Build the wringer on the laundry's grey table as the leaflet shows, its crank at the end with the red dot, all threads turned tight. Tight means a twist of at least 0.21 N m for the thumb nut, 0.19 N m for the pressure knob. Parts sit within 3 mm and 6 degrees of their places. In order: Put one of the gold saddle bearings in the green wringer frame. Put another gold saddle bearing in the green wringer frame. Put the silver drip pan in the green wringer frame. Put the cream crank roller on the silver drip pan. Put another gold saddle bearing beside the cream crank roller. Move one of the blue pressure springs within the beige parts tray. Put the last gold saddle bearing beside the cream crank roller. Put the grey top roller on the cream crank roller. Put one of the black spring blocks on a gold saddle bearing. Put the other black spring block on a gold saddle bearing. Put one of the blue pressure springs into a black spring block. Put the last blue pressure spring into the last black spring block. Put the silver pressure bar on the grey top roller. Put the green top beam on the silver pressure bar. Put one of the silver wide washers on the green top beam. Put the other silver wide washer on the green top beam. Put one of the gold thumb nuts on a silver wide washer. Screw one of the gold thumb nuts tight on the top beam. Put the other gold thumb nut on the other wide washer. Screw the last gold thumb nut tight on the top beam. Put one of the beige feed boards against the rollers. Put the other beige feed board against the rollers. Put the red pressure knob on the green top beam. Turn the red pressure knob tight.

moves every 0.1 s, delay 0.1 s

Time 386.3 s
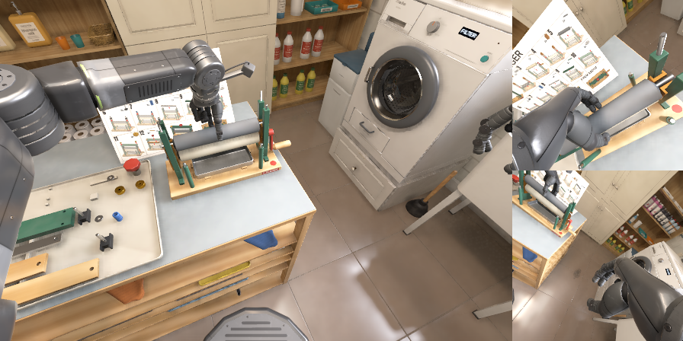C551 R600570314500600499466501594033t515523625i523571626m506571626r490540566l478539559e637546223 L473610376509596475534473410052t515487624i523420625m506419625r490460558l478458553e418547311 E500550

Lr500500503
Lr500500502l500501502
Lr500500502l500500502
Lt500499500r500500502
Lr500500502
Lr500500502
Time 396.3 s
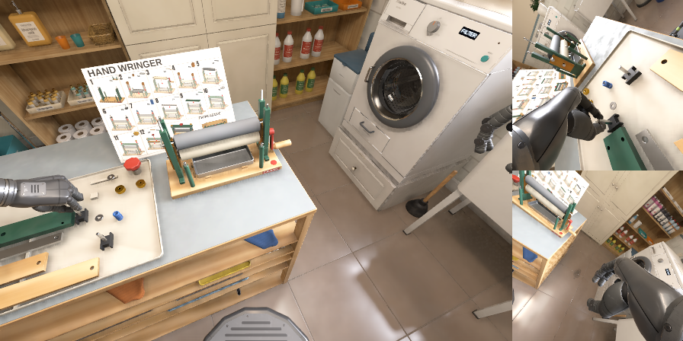C551 R601569314500600500466501594033t515523625i523571626m506571626r490540566l478539559e638546224 L379634327491596525407500463000t515465625i517447626m506456568r490460561l479460555e363555240 E500550

L517449510t501490497l500499498
L526449515t501488497i501507498m500499498r500499499
L530452518t501487496m500499498r500499498l500499498
L534455521500501500500
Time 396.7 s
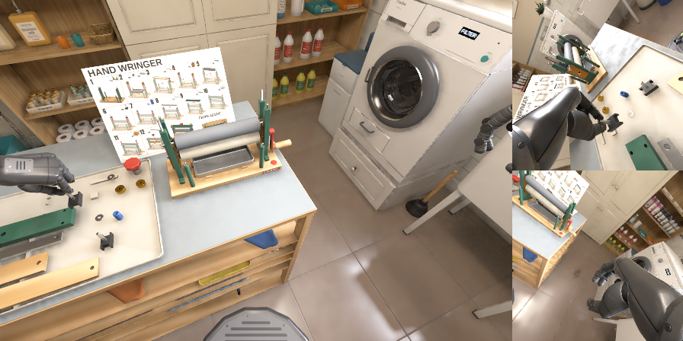C551 R601569314500600500466500594033t515523625i523571626m506571626r490540566l478539559e638546224 L386613332490596525407500463000t515466625i516448626m506456565r490459558l478459553e363553240 E500550

L534457521i501508497m500500498
Re499500500 L535458522i502509497r499499499l500499499e503495525
L537458522e504493529
L538459523500501500500e505491532
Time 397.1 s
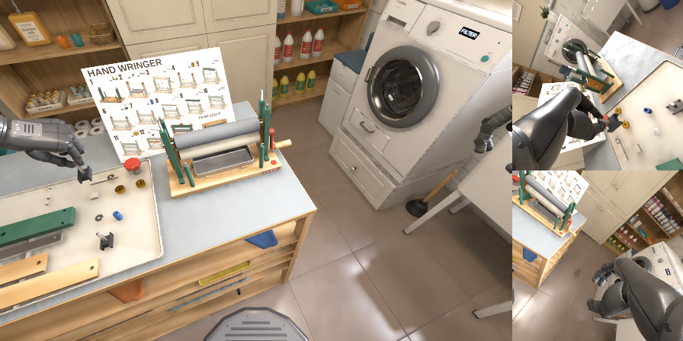C551 R601569314500600500466501594033t515523625i523571626m506571626r490540566l478539559e638546224 L398599338491596525407500464000t515464625i516446626m506455563r490458557l478459551e364552246 E500550

L539462523i501511496r500499499e509492535
L540464524e512489537
L542466525e513487537
L543468525
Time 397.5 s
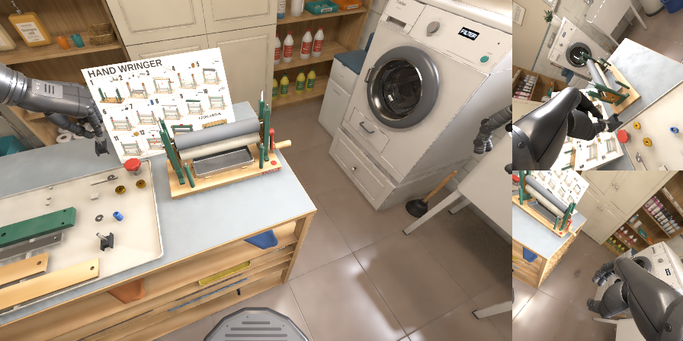C551 R601569314500600500466501594033t515523625i523571626m506571626r490540566l478539559e638546224 L413584347491596525407500464000t515463625i516446626m506455563r490457556l478458551e367549259 E500550

L544471526501501500500
L545475527
L545480527
L536494521
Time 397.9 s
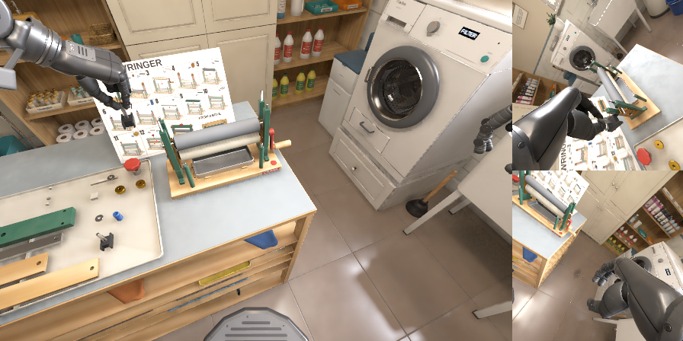C551 R600569314500600500466501594033t515523625i523571626m506571626r490540566l478539559e638546224 L430572357491596525406500465000t515463625i516446626m506455563r490457556l478458551e374544275 E500550

L525507514
L511510506e506499508
hold
hold
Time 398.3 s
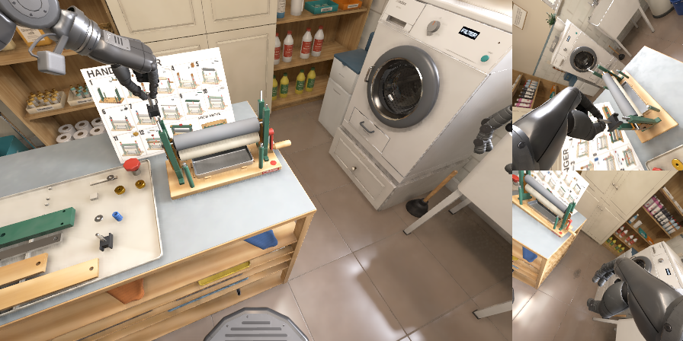C551 R600569314500600499466501594033t515523625i523571626m506571626r490540566l478539559e637546224 L441573364491596525406500465000t515463625i516446626m506455563r490457556l478458551e380541283 E500550

L498499499
hold
L499500500500502498500
L498501501500505496500
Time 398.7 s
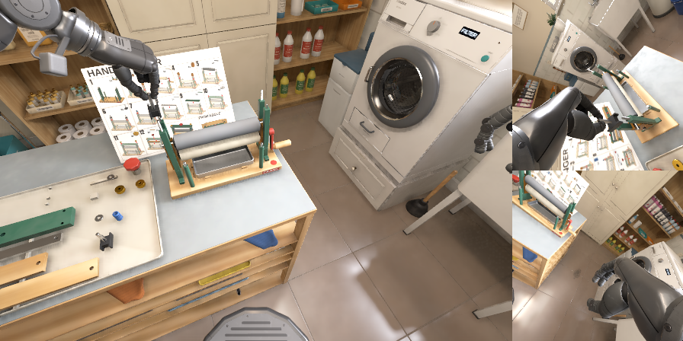C551 R601569314500600500466501594033t515523625i523571626m506571626r490540566l478539559e638546224 L441573364491596526406500465000t515464625i516446626m506455563r490457556l478458551e380542283 E500550

L497502501500506495500
hold
L498504499
L499511499
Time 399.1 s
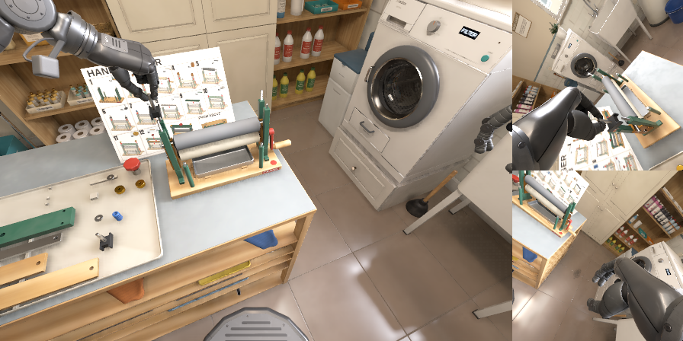C551 R600569314500600500466501594033t515523625i523571626m506571626r490540566l478539559e638546224 L441573364497597526404505471000t515464625i516446626m506455563r490457556l478458551e379544283 E500550

L500517499
L500518500
L499515500
L499512500
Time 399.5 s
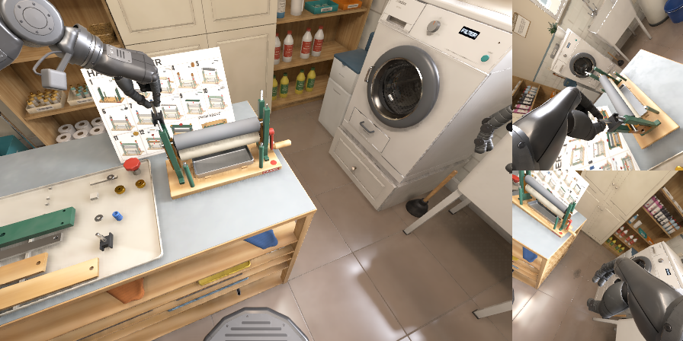C551 R600569314500600500466501594033t515523625i523571626m506571626r490540566l478539559e637546224 L441580364497597526404505471000t515464625i516446626m506455563r490457556l478458551e379547282 E500550

L499508499
L500506499
L500504500
L500502500
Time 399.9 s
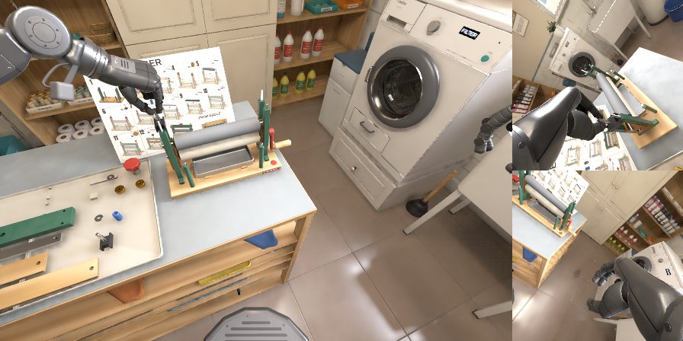C551 R600569314500600500466501594033t515523625i523571626m506571626r490540566l478539559e638546224 L441583364497597526404505471000t515464625i516446626m506455563r490457556l478458551e378548282 E500550

hold
hold
hold
hold
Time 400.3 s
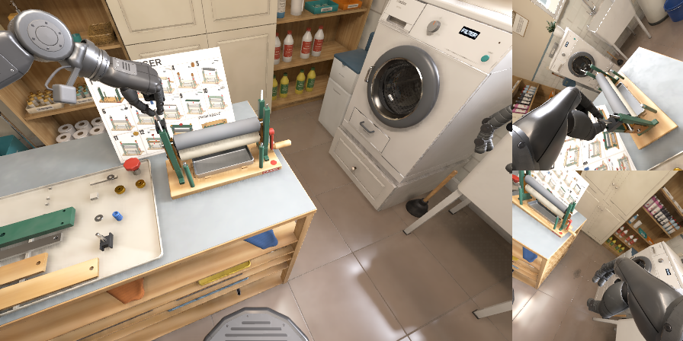C551 R600569314500600500466501594033t515523625i523571626m506571626r490540566l478539559e638546224 L441584364497597526404505471000t515464625i516446626m506455563r490457556l478458551e378548282 E500550

hold
L498499499
hold
hold
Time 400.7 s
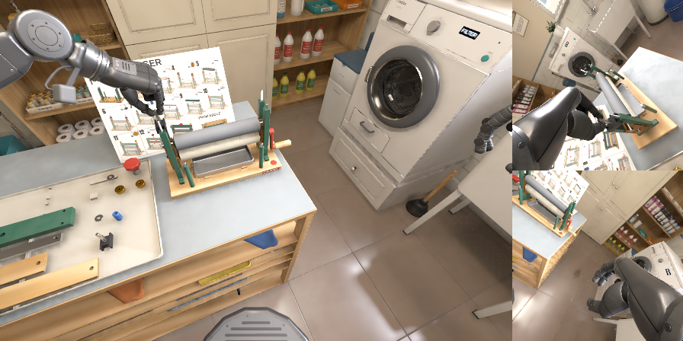C551 R600569314500600500466501594033t515523625i523571626m506571626r490540566l478539559e638546224 L440584364497597526404505471000t515464625i516446626m506455563r490457556l478458551e378548282 E500550

hold
L500507500
L500515500499501501500
L500521500e501503502
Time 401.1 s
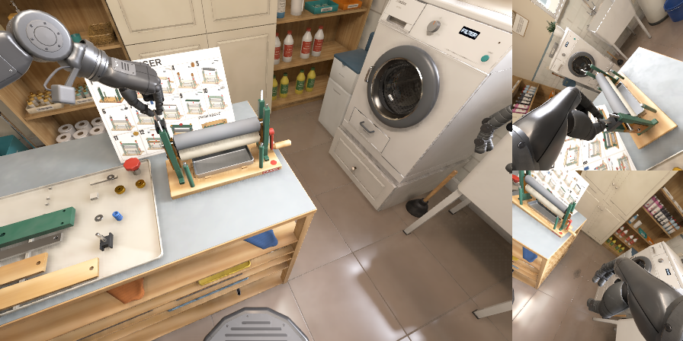C551 R600569314500600500466501594033t515523625i523571626m506571626r490540566l478539559e637546224 L440586364497597526404505471000t515464625i516446626m506455563r490457556l478458551e378549282 E500550

L500521501499500501500
L500518501499500500500
L500516500499500500500
L500512500
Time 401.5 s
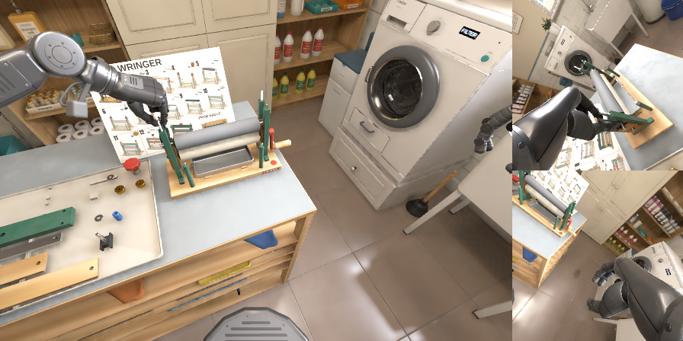C551 R600569314500600500466501594033t515523625i523571626m506571626r490540566l478539559e638546224 L441594364496597524404504472000t515464625i516446626m506455563r490457556l478458551e379551282 E500550

L500509499
hold
hold
hold
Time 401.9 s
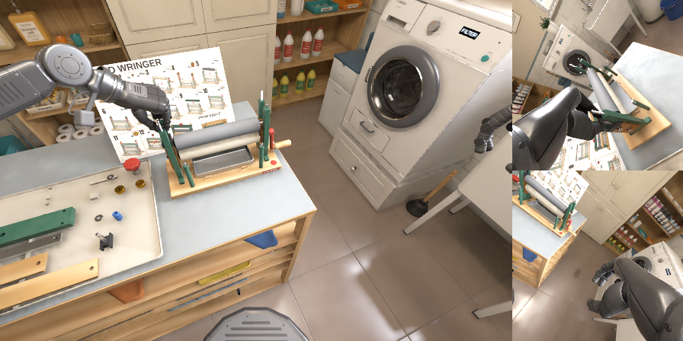C551 R601569314500600500466501594033t515523625i523571626m506571626r490540566l478539559e638546224 L441597364496597524404503471000t515464625i516446626m506455563r490457556l478458551e379551282 E500550

L499500500t501495498i501505498
Lt499500500i500501500
Lt500501500i500499500
Lt500502500i500499500
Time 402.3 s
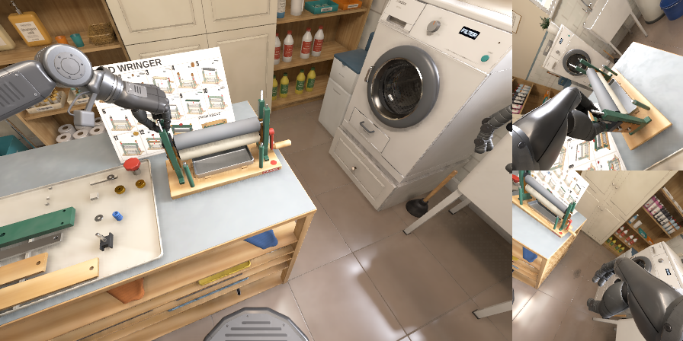C551 R600569314500600500466501594033t515523625i523571626m506571626r490540566l478539559e637546224 L441597364496597524404503471000t515465625i516444627m506455563r490457556l478458551e379552282 E500550

Lt500502500i499497500
Lt500502500i499492501
Lt500505500i499490499m500501504r500502504l500502503
Li499488498m500502507r500501503l500501503
